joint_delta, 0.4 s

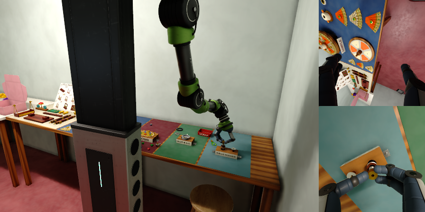R joints 18 13 64 -39 -84 -76, 472 -419 876, 0 1 -100, 43 90 1, 10, tips 0 -14 129, 12 12 130, -12 13 130. L joints 33 -23 128 -28 -111 -35, 281 427 1048, 33 34 -88, -94 6 -33, 126, tips 0 75 145, 12 -74 147, -12 -74 147. Torso joints 834. Base. Camera -689 -454 1441, 89 36 -29, 38 -93 0

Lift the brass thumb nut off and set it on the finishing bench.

R532398633579825001490t500502499i500498499m500500500 B500500500
